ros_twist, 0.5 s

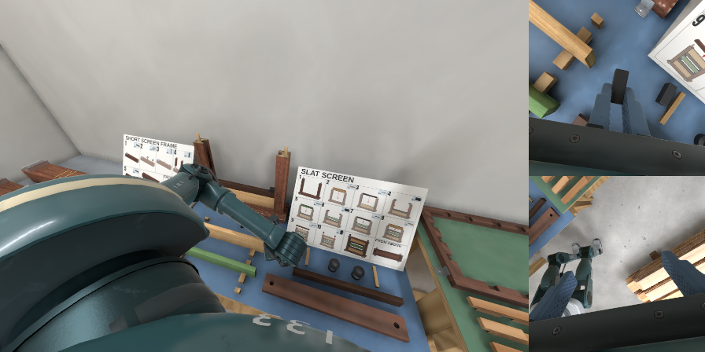R 349 -443 544, 0 0 -100, 0 -100 0, 110. L 366 235 76, 31 36 -88, 77 -64 1, 15. Base. Head 42 38. Camera 94 57 648, 59 53 -61, 67 -75 0

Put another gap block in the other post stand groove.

right_twist: {linear: {x: 0.000, y: 0.000, z: 0.000}, angular: {x: 0.00, y: 0.00, z: 0.00}}
right_gripper: {position: 0.110}
left_twist: {linear: {x: 0.010, y: 0.148, z: 0.136}, angular: {x: 0.00, y: 0.00, z: 0.40}}
left_gripper: {position: 0.000}
cmd_vel: {linear: {x: 0.000, y: 0.000}, angular: {z: 0.000}}
head: {pan: 0.00, tilt: 0.00}
